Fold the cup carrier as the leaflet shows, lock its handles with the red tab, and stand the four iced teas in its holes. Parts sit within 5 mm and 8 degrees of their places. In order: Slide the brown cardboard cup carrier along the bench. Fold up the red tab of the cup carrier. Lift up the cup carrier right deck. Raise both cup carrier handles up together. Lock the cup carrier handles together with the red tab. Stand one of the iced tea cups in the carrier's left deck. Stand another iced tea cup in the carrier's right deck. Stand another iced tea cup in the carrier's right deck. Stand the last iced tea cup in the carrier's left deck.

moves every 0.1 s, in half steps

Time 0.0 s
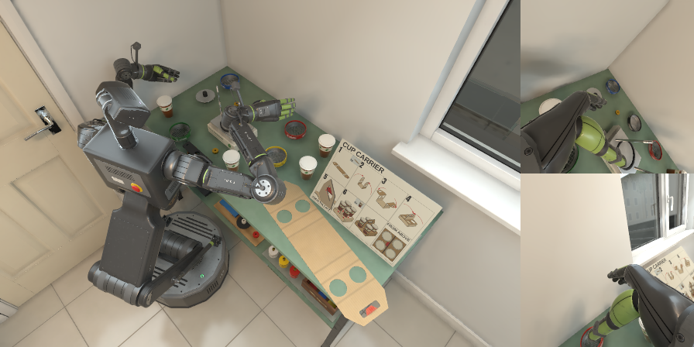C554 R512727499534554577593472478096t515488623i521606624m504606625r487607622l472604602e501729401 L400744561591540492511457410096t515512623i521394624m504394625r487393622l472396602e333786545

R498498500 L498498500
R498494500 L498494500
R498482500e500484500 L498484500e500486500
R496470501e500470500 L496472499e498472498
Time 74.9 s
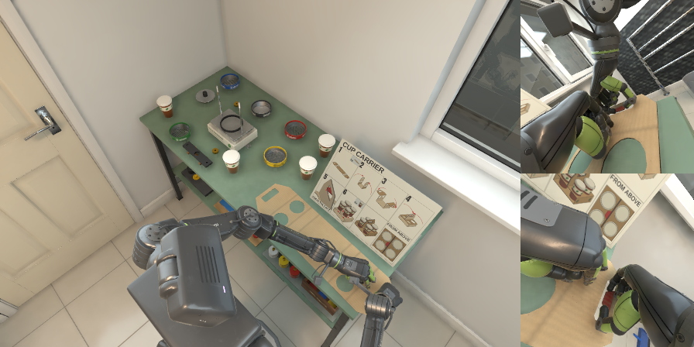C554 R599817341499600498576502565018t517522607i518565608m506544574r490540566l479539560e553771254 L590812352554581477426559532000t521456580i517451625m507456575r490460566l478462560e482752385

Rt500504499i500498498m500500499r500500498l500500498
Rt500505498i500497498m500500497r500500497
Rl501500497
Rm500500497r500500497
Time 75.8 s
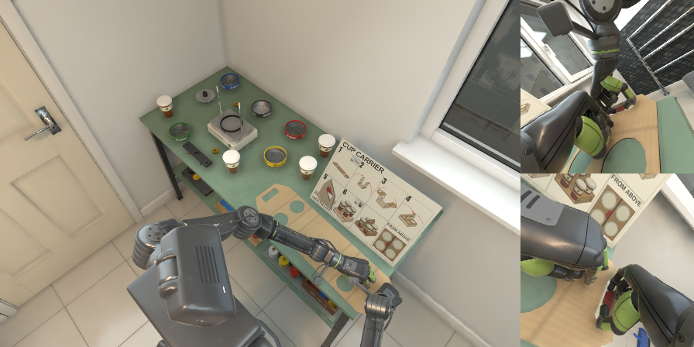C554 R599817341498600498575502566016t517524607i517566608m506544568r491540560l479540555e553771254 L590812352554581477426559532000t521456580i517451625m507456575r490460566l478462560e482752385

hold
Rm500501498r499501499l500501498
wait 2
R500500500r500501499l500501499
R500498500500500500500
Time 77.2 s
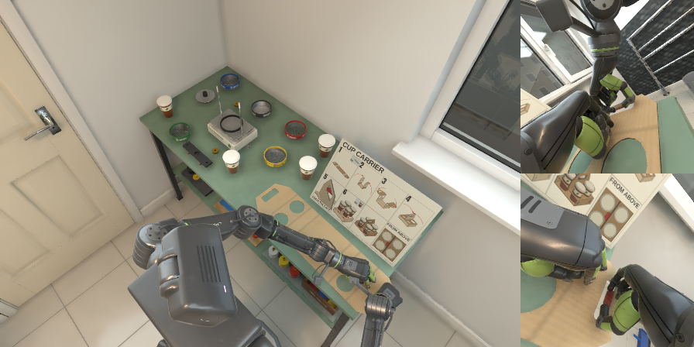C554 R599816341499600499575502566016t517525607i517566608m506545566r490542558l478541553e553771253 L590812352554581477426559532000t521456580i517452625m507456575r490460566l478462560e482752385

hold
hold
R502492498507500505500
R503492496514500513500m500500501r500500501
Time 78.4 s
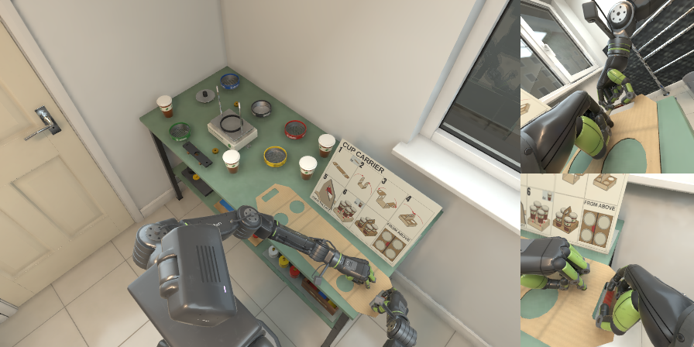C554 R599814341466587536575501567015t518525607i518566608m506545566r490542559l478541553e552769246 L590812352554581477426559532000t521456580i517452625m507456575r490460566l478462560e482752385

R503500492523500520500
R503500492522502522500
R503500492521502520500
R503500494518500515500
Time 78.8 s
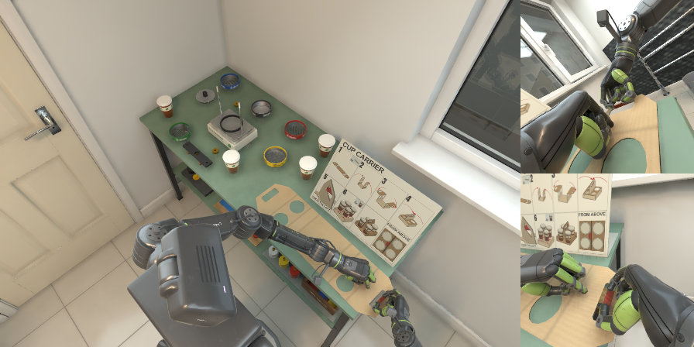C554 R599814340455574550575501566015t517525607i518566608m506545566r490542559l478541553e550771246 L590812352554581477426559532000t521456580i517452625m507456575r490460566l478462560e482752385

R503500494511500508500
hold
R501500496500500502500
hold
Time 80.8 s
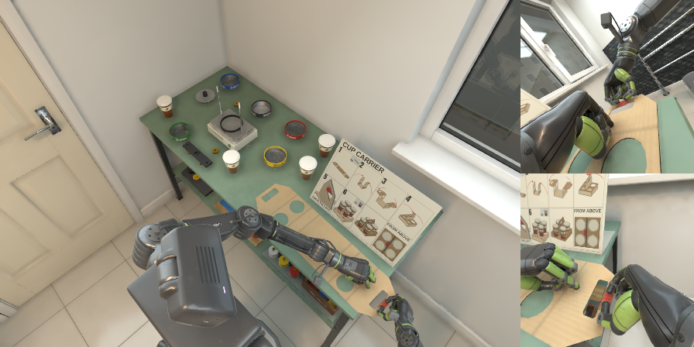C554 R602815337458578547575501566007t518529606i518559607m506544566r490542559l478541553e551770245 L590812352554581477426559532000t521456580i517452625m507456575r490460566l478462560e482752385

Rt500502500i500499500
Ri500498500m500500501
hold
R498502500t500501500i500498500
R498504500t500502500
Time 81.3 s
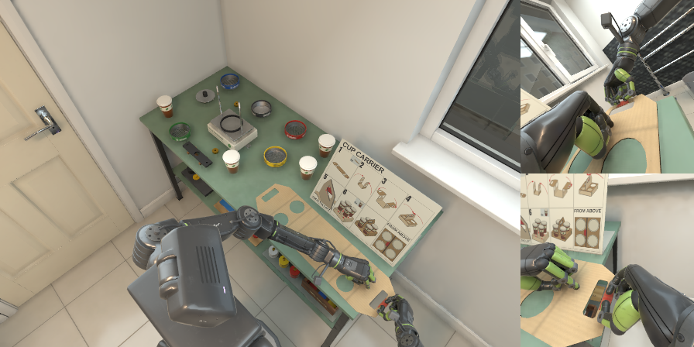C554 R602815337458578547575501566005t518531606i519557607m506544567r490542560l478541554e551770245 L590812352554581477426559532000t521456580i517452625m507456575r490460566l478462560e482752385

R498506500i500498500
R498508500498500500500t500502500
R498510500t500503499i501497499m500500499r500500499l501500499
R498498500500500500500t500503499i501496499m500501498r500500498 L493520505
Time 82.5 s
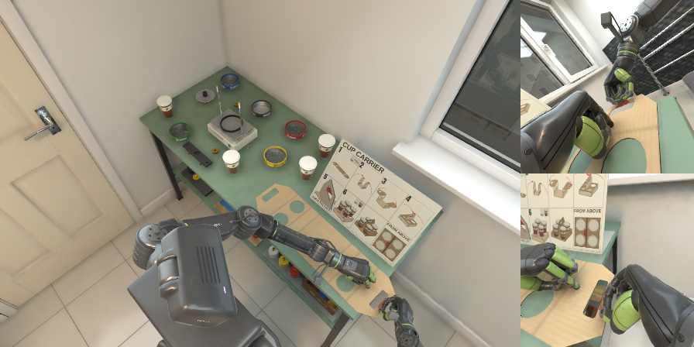C554 R602815337458578547575501566000t518537605i519552607m506545564r490542557l478542552e551770245 L590812352554581477426559532000t521456580i517452625m507456575r490460566l478462560e482752385

R493476507t499488502i498515501m500499509r501498508l501498507
R490470508t499489502i498512501m500499507 L491518504
R488466512498500498500m500500504r500499504l500500503 L493512503
R481468513495500495500t500498500r500500502l500500502 L493500503
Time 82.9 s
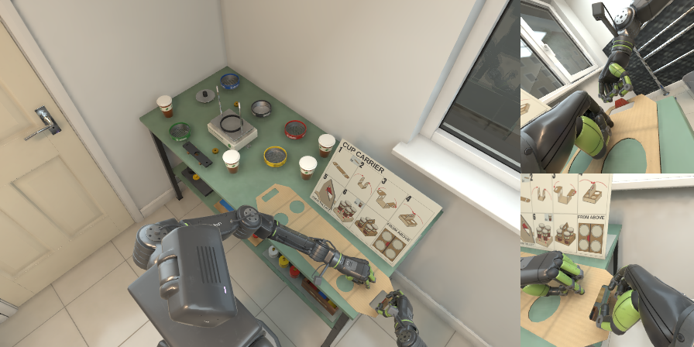C554 R600809339458579546575501566017t517524607i517569608m506543573r490540565l479539558e552769243 L590812352554581477425558532000t521456580i517452625m507456575r490460566l478462560e481752385

R478474510488500488500 L491484504
R475480506479500482500 L485466514i502510495
R471482501476500477500 L473450528i501504498
R472484499474500475500 L455446545498498498500i499495502
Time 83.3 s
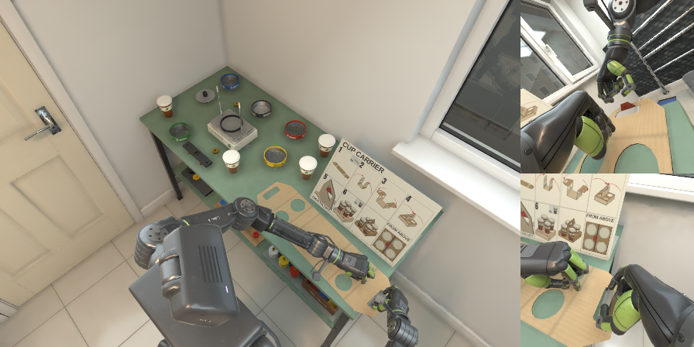C554 R596805340469589534575501566017t517524607i517570608m506544574r490540566l479539560e554766241 L587805355553582478425557533000t521456580i519463620m507456575r490460566l478462560e477749393

R472488499472500475500 L439450556i499492504
R471488501472500475500 L430456563496494499500i498492504
R471490501472500475500 L423462565494490499500i499494502
R469490501474500475500 L418470562492488497500
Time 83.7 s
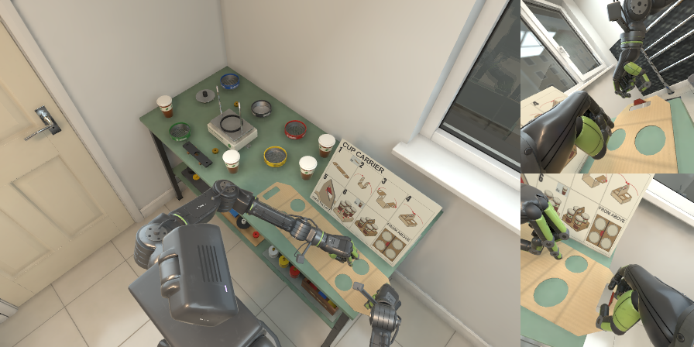C554 R591804339487598514575501566017t517524607i517570608m506544574r490540566l479539560e555766243 L573796369555581479424559527000t521456580i518454624m507456575r490460566l478462560e459747409

R467492504478500478500 L416472562492486497500
R458498509483500483500 L416472562492486497500
R446504517490500490500 L418472562492486497500i500498501
R437510523494500497500 L418474562491486496500
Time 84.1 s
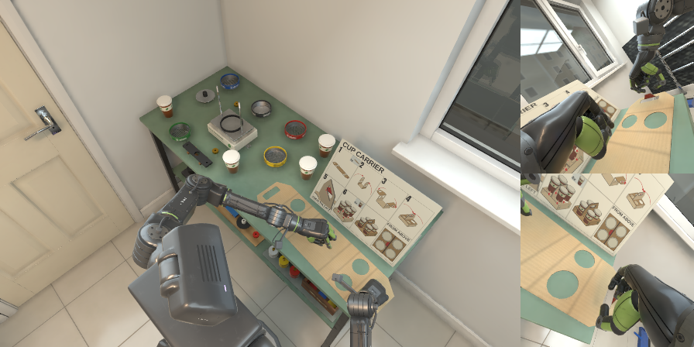C554 R582804341500600501576500566017t517524607i517570608m506544574r490540566l479539560e553770249 L555790384559578481423562516000t521456580i518454624m507456575r490460566l478462560e436750416

R432512526 L416474562491486496500
R435512525 L418472562492486497500
R441512522 L418472562492486497500
R454508518 L418472562492484499500
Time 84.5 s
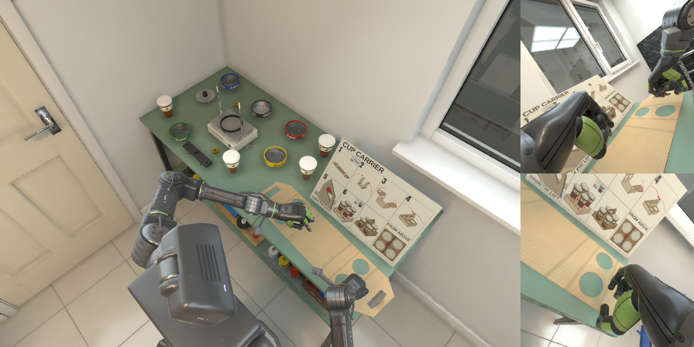C554 R568807346500600500575500566017t517524607i517570608m506544574r490540566l479539560e548776255 L536784398563575483424565503000t521456580i518452625m507456575r490460566l478462560e414747418

R474504510 L418472562492484499500
R487502504 L420474563492486497500
L420474563492486497500
L420472563492486497500
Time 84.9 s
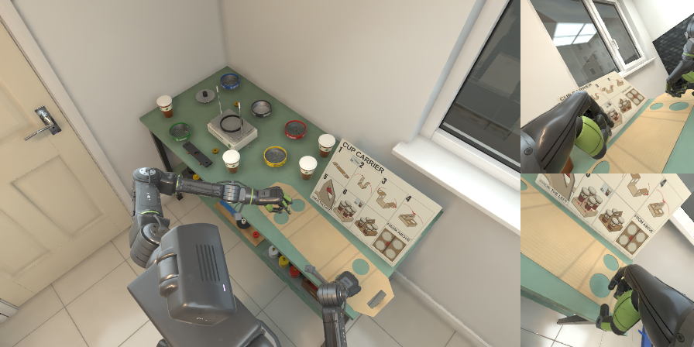C554 R564808348500600499575501566017t517524607i517570608m506544574r490540566l479539560e547777257 L518778413567573487425566490000t521456580i518452625m507456575r490460566l478462560e396739416

L420470561492486497500
L420468561492486497500
L420466561494486497500
L424464561494488497500
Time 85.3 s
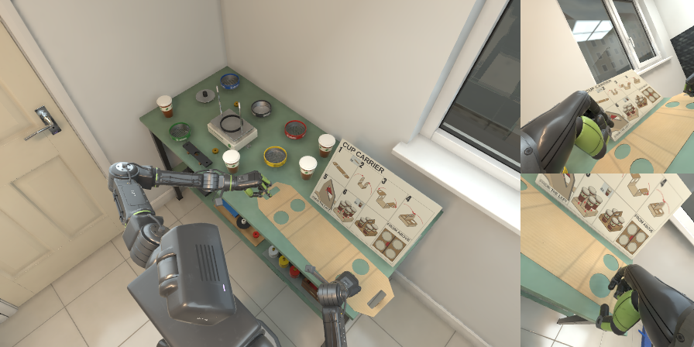C554 R564808348500600499575501566017t517524607i517570608m506544574r490540566l479539560e547777257 L500771427570571490429567479000t521456580i518452625m507456575r490460566l478462560e382727412

L429464558494488499500
L439468548494490499500
L457476533496492499500
L476486520
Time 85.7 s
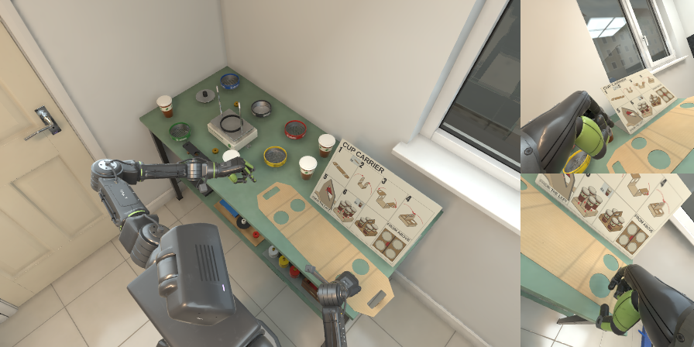C554 R564808348500600499575501566017t517524607i517570608m506544574r490540566l479539560e547777257 L487765439571570493432567471000t521456580i518452625m507456575r490460566l478462560e374718408

L491492506
hold
L501498496
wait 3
R501498496 L503498496
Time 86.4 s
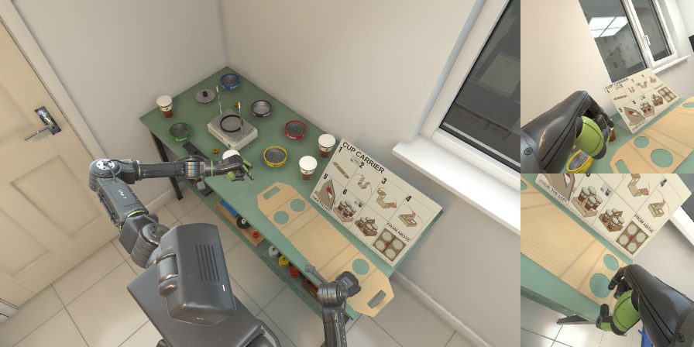C554 R564808348500600499575501566017t517524607i517570608m506544574r490540566l479539560e547777257 L486764440571570493432567471000t521456580i518452625m507456575r490460566l478462560e373717407

R501498494 L503498494
hold
hold
hold
L500498498t500500501i499497501
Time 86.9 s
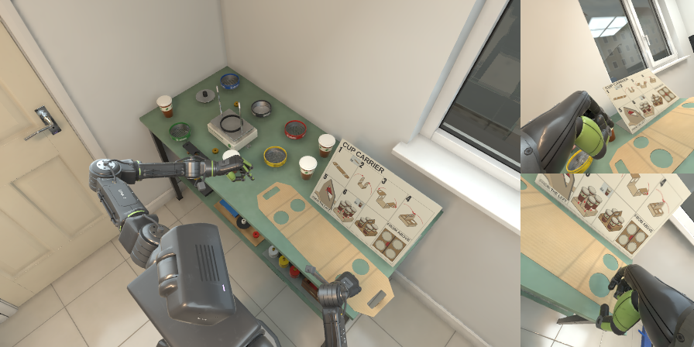C554 R564808348500600499575501566017t517524607i517570608m506544574r490540566l479539560e547777256 L486764439571570493432567471000t521456580i518452625m507456575r490460566l478462560e373718407

Lt500500513i498484504m499500510r500500503l500500501
Lt497515535i500469504m498490531r499499522l500502512
Lt495543542i501452500m497460547r498476549l499492536
Lt495553528i504456496m498447539r497448551l495460547
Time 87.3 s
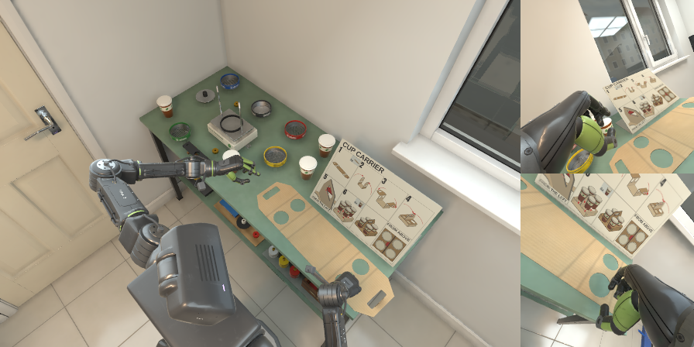C554 R564808348500600499575501566017t517524607i517570608m506544574r490540566l479539560e547777256 L486765439571570493432567471042t517481622i517414629m504434617r489451605l477461586e374718408

Lt497542508i504470495m500454518r498436530l493434529
Lm500474503r500460507l496445506
Lt500507498m500486499r500483498l498471493
Lr500492499l500491495
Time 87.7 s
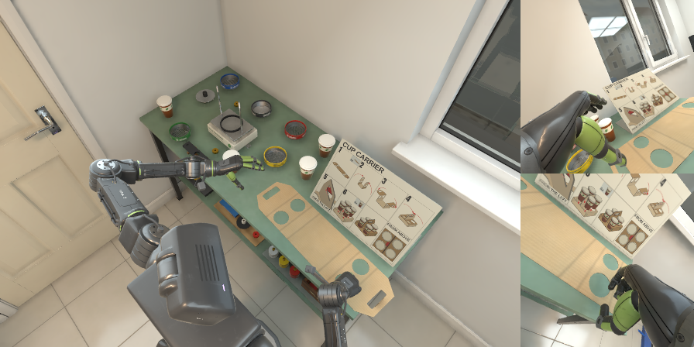C554 R564808348500600499575501566017t517524607i517570608m506544574r490540566l479539560e547777256 L486765439571570493432567471096t515511623i521394624m504395625r488398622l472399604e374718408

hold
Lt500501500
hold
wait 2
R498502500
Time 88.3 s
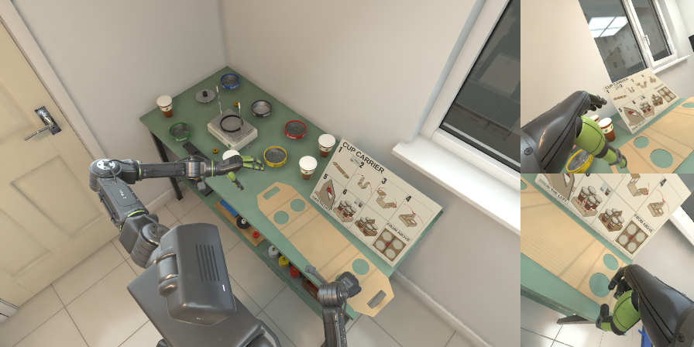C554 R564808348500600499575501566017t517524607i517570608m506544574r490540566l479539560e547777256 L486765439571570493432567471096t515512623i521394624m504393625r487393622l473398604e374718408

R498508500500502498500
R496514501
R493516503500502500500
R493516503
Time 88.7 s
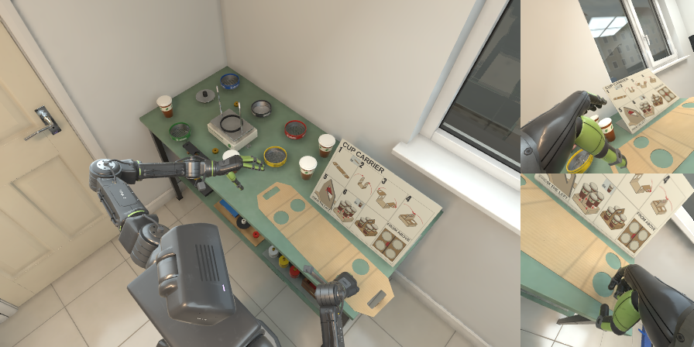C554 R563811349500600499576500565017t517524607i517570608m506544574r490540566l479539560e545778257 L486765439571570493432567471096t515512623i521394624m504393625r487393622l473398604e374718408

R496516501500502500500
R496514501
R496508501502502500500
R498504500
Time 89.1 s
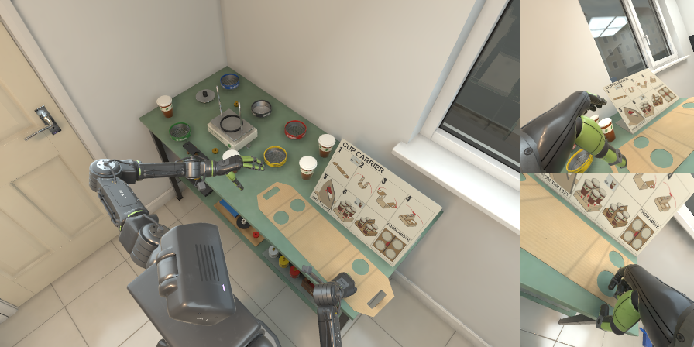C554 R562814349500600500577500564017t517524607i517570608m506544574r490540566l479539560e544779257 L486765440571570493432567471096t515512623i521394624m504393625r487393622l473398604e374718408

hold
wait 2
R500500498
R500504498
R500508498
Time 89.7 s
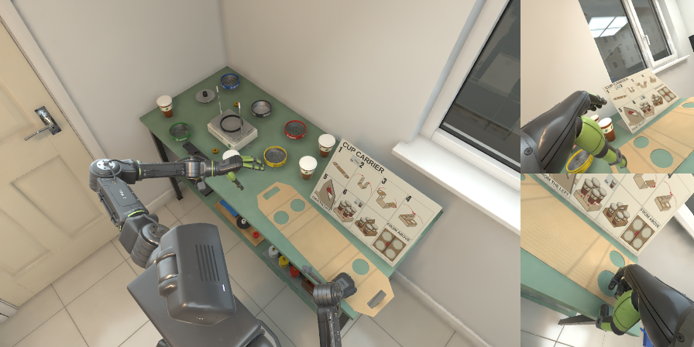C554 R563815349500600500577500564017t517524607i517570608m506544574r490540566l479539560e543779257 L486765439571570493432567471096t515512623i521394624m504393625r487393622l473398604e374718408

R501508496e504498499
R501506496e504496499
R500504498500500500500
R500506498
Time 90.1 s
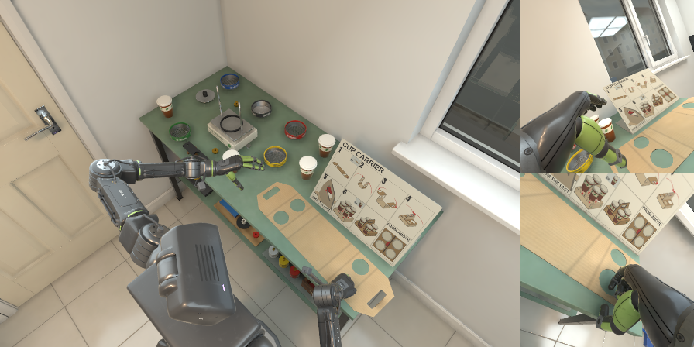C554 R563817349500600499577500564017t517524607i517570608m506544574r490540566l479539560e544779257 L486764439571570493432567471096t515512623i521394624m504393625r487393622l473398604e374718408

R500506498
R500498498
hold
hold
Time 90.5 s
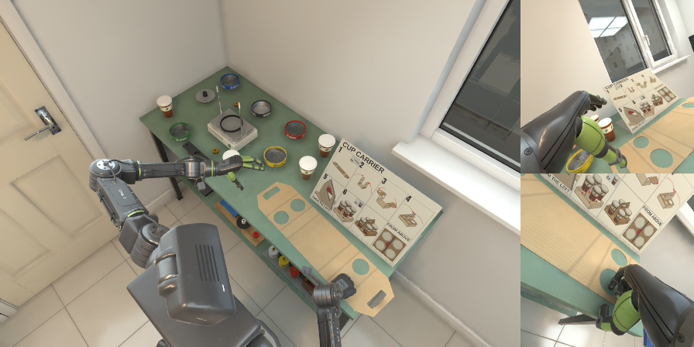C554 R563817349500600499577500564017t517524607i517569608m506544574r490540566l479539560e543779257 L486765439571570493432567471096t515512623i521394624m504393625r487393622l473398604e374718408

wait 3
Rt500503500i500498500
Rt500505500i500495500
R499498496
Ri500495500
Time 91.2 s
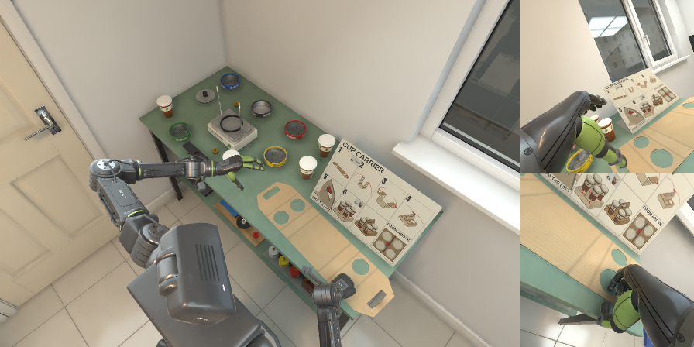C554 R563817349500600499577500564011t517528607i517565608m506544574r490540566l479539560e543779257 L486765440571570493432567471096t515512623i521394624m504393625r487393622l473398604e374718408

Rt500502500i500495500
Ri500495500
Rt500502500i500495500
Rt500503500i500495500
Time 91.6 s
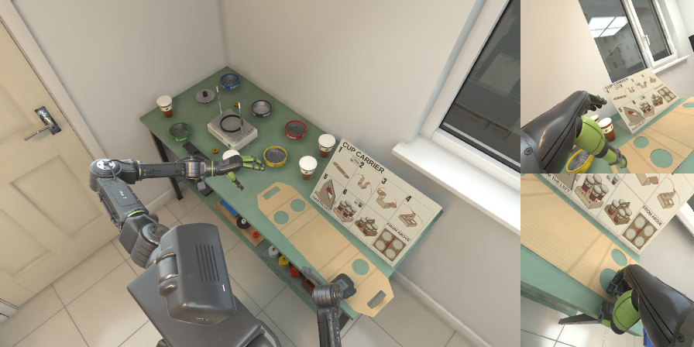C554 R562817349500600499577500564005t517531607i518559608m506544574r490540566l479539560e543779257 L486765439571570493432567471096t515512623i521394624m504393625r487393622l473398604e374718408

Rt501504500i501495500
R500500498i501495500
Rt500504500i500495500
Rt500501499i500498499
Rt500503497i500496497m500500498r500500498l500500498
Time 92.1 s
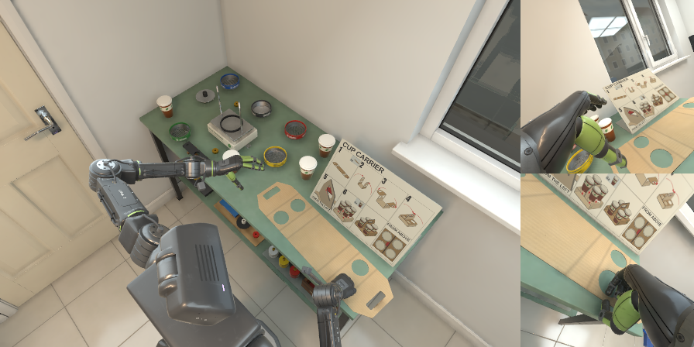C554 R563817349500600499577500564002t517533607i518556609m506544574r490540566l479539560e543779257 L486765439571570493432567471096t515512623i521394624m504393625r487393622l473398604e374718408

Rt501506495i502494495m500500497r500500497
Ri501494496m500500497l501500497
Rt500505497m500500497r500500497
Rt500505497m500500497r500500497l501501497
Rm500500497
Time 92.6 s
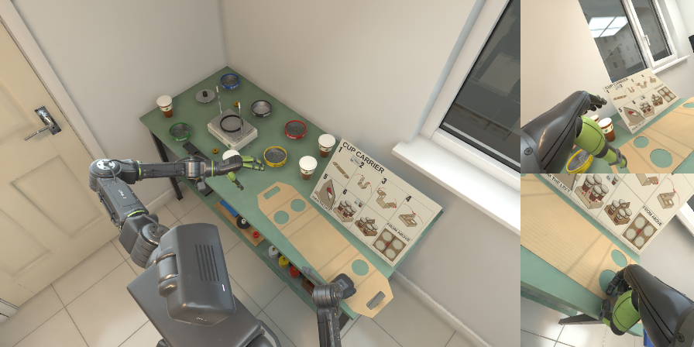C554 R562817349500600499577500564002t518533607i518557608m507544569r490540562l479540556e543779257 L486765439571570493432567471096t515512623i521394624m504393625r487393622l473398604e374718408

Rm500500497r500500497l500500498
Rm500500497l500500498
Rm500500497r500500497l500500498
R500502498
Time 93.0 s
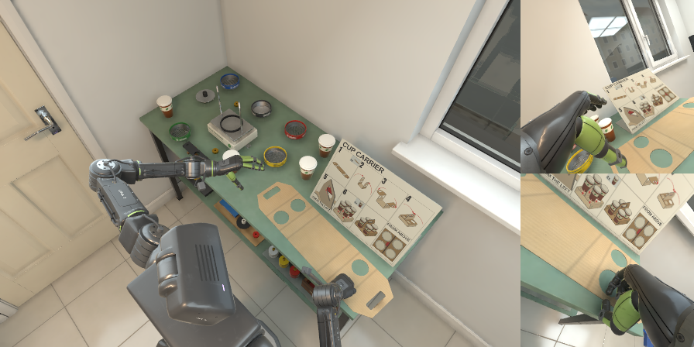C554 R562817349500600499577500564002t518533607i518557608m507544566r491540559l479540554e543779257 L486765439571570493432567471096t515512623i521394624m504393625r487393622l473398604e374718408

Rm500501497r499501498l500501498
R500500498
hold
Rr500501499l500501499
hold
hold
Rr500502499
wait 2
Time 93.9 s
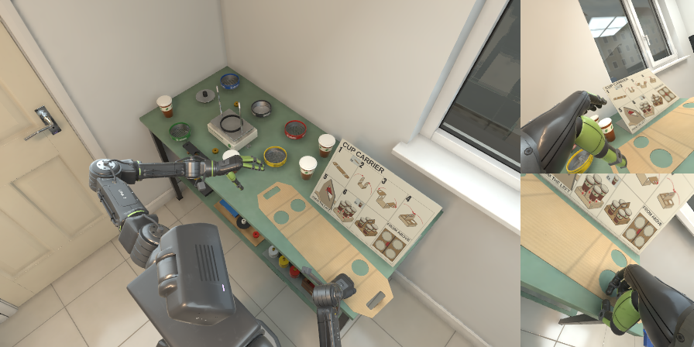C554 R562817349500600499577500564002t518533607i518557608m507545563r490543555l478542551e543779257 L486764439571570493432567471096t515512623i521394624m504393625r487393622l473398604e374718408

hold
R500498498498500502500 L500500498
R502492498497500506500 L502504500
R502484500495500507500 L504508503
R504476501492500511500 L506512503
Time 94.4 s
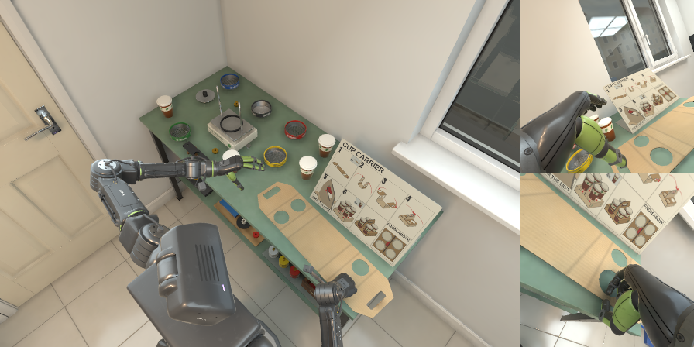C554 R563816349497600497577504564002t518533607i518557608m507545563r490543555l478542551e545779259 L487766440571570493432567471096t515512623i521394624m504393625r487393622l473398604e374718408

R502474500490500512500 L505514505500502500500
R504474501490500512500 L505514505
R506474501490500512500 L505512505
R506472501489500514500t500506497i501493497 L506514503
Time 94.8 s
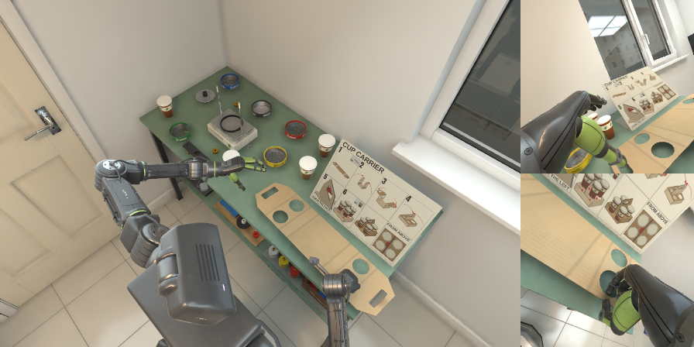C554 R563810350487599489576517563002t517534607i519556608m507545563r490543555l478542551e548777265 L488769442571570492432567471096t515512623i521394624m504393625r487393622l473398604e376721409

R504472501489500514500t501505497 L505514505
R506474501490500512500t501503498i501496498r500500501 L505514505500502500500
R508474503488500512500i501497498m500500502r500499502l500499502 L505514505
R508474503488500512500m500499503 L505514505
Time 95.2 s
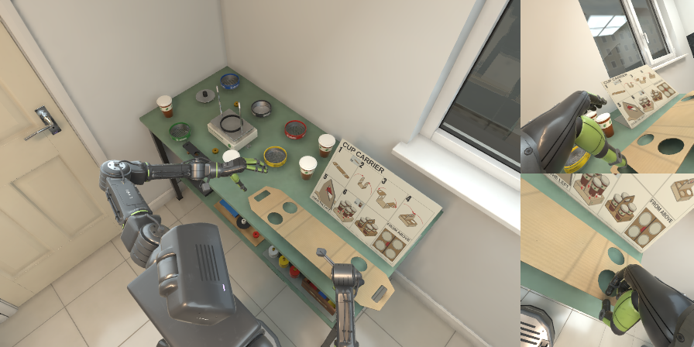C554 R564804350477595481574530561002t517534607i519556608m507545563r490543556l478542551e551775272 L489773443571570492431567472096t515512623i521394624m504393625r487393622l473398604e379723411

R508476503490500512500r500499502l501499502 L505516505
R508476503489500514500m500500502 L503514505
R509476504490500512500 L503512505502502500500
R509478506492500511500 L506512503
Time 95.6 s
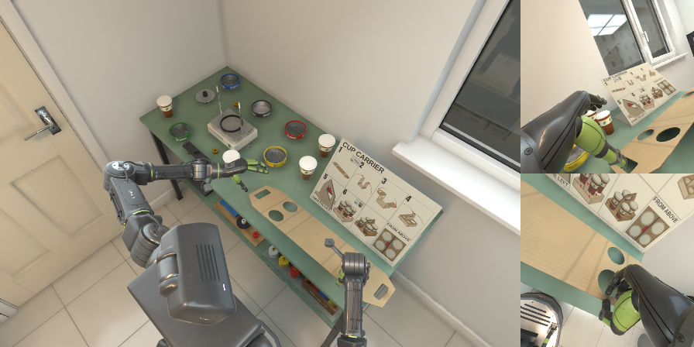C554 R565800351469591474571541558001t517534607i519556608m507544566r490542558l479541553e554771279 L490776445571570492431567472096t515512623i521394624m504393625r487393622l473398604e381726412

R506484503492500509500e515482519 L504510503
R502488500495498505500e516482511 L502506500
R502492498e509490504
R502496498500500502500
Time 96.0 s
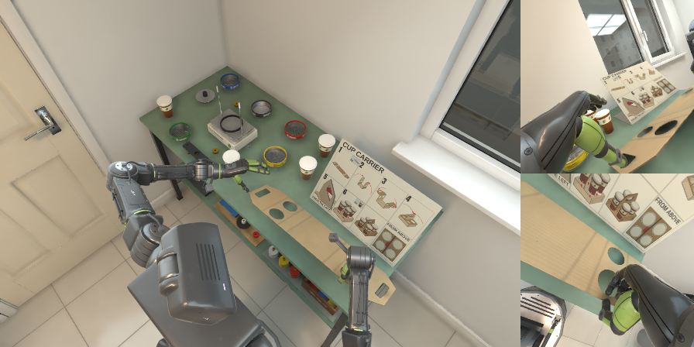C554 R566797352464588469568547556001t517534606i519556608m507544566r490542558l479541553e557768281 L491779446571570491431567473096t515512623i521394624m504393625r487393622l473398604e382727412

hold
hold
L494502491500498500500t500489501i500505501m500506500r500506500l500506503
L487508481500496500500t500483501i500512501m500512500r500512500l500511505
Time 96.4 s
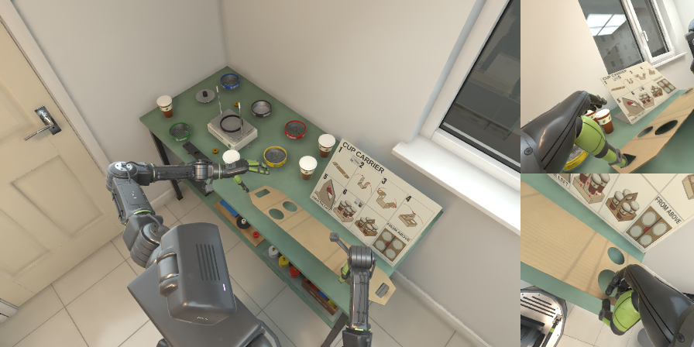C554 R566797352464588469568548556001t517534607i519556608m507544566r490542558l479541553e557768282 L490779445571570492431567472096t515510623i521395625m504395625r487394622l473400605e382727412

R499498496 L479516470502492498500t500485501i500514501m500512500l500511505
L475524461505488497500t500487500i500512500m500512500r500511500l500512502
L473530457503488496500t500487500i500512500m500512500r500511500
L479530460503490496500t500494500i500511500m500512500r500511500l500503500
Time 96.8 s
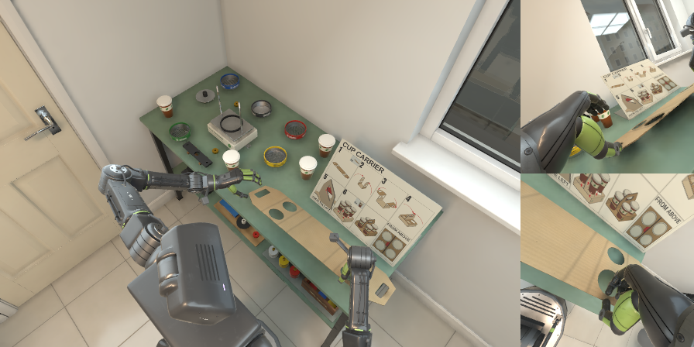C554 R566796352464588469568548556001t517534606i519556608m507544566r490542558l479541553e557768281 L485785438573569498434568468064t515491624i521413625m504411625r487410622l473417609e377727409

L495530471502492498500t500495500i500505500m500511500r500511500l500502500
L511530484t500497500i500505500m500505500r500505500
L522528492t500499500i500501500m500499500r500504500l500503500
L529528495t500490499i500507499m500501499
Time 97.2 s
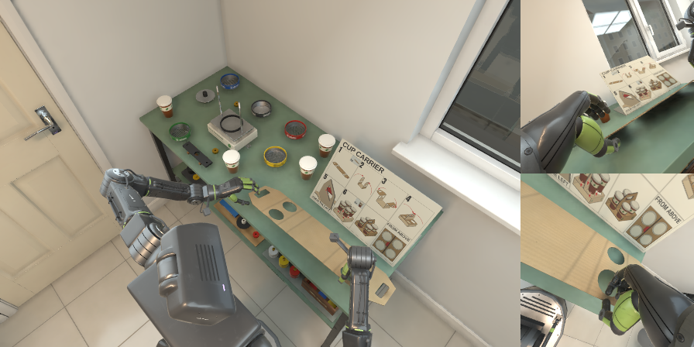C554 R566797352464588469568548556001t517534606i519556608m507544566r490542558l479541553e557768282 L486792434573568501436569466051t515486624i521420626m504420625r488419622l473419609e378732409

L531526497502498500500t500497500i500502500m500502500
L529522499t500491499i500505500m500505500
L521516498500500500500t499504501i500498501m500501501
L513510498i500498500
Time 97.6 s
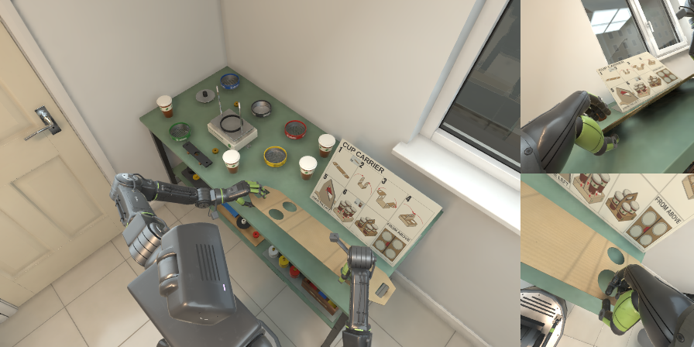C554 R566796352464588469568548556001t517534606i519556608m507544566r490542558l479541553e557768282 L493797434573568502436569466041t515479624i521424625m504423625r488420622l473419609e383739409

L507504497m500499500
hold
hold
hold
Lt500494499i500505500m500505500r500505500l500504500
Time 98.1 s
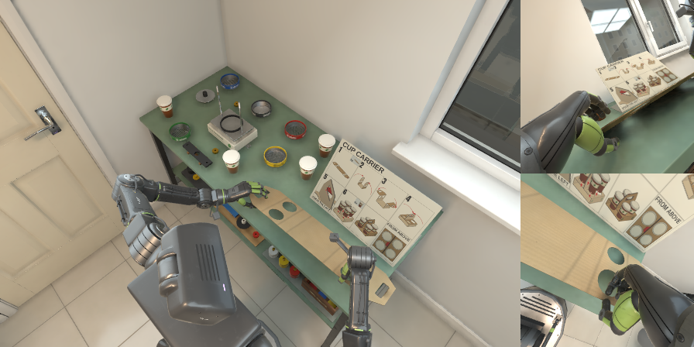C554 R566796352464588469568548556001t517534606i519556608m507544566r490542558l479541553e557768282 L493798434573568501436569466048t515484625i521422625m504422625r488420622l473419609e384740409

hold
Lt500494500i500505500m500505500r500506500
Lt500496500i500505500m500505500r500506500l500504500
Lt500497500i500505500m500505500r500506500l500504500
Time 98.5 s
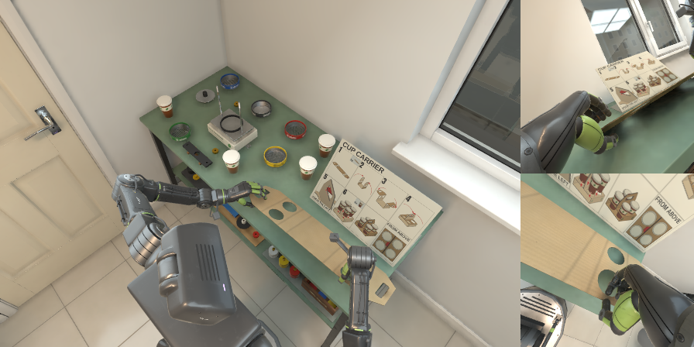C554 R566797352464588469568548556001t517534606i519556608m507544566r490542558l479541553e557768282 L493798434573568501436569466034t515477624i521429625m504429625r488428622l473425609e384740409

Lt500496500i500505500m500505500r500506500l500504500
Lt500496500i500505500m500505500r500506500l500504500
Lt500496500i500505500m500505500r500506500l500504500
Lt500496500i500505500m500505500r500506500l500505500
